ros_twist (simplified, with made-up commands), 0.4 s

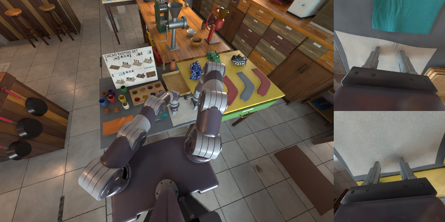R 425 -394 17, 0 0 -100, 100 -3 0, 52. L 431 -206 13, 0 0 -100, 100 -3 0, 52. Base. Camera 6 -23 845, 47 -14 -87, -30 -96 0

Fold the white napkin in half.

right_twist: {linear: {x: 0.001, y: 0.001, z: -0.010}, angular: {x: 0.00, y: 0.00, z: 0.00}}
right_gripper: {position: 0.052}
left_twist: {linear: {x: 0.002, y: 0.001, z: -0.005}, angular: {x: 0.00, y: 0.00, z: 0.00}}
left_gripper: {position: 0.052}
cmd_vel: {linear: {x: 0.000, y: 0.000}, angular: {z: 0.000}}
